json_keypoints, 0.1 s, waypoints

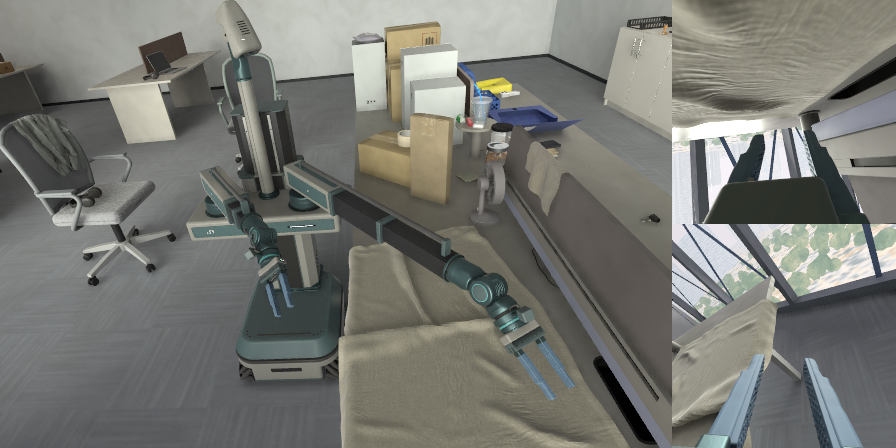R 655 175 101, 86 32 -39, 1 -78 -63, 40. L 898 789 74, 75 44 -50, -45 89 11, 40. Camera 1442 432 848, -84 -9 -53, -5 99 -10
{"right": {"points": [551.1, 136.4, 147.4, 654.4, 198.5, 119.4, 654.8, 151.8, 81.7]}, "left": {"points": [808.4, 735.6, 133.6, 884.6, 815.0, 77.2, 911.4, 762.2, 70.5]}}

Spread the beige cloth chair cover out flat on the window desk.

{"right": {"points": [525.8, 128.8, 136.1, 605.5, 216.1, 100.6, 603.3, 180.1, 54.8]}, "left": {"points": [709.3, 713.3, 131.0, 769.2, 810.1, 83.3, 792.2, 764.6, 55.2]}}
